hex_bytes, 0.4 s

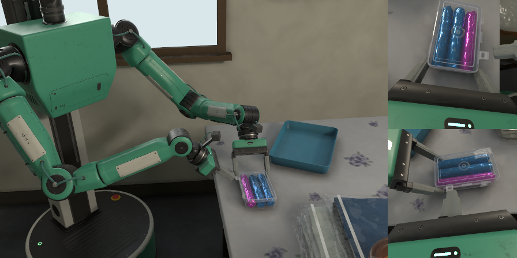R 94 696 975, 74 67 7, 10 0 -100, 0. L 171 727 1016, 4 76 -65, -100 0 -6, 92. Camera 1470, -1 47 88, 100 3 0

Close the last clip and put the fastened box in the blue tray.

7517C88C18018007FFFF97FD7FE7FD8018007FF3ED
